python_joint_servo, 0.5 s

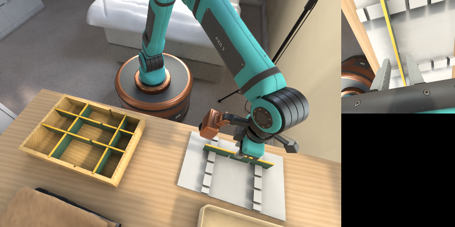R joints -32 18 86 -1 76 133, 716 410 90, 0 -1 -100, 98 -19 0, 29. Camera 950 201 616, -55 -4 -84, -11 99 3
arm.servo_j([-0.562, 0.316, 1.506, -0.011, 1.320, 2.328])
arm.gripper.move(0.029)

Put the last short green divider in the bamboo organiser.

arm.servo_j([-0.572, 0.327, 1.501, -0.005, 1.309, 2.335])
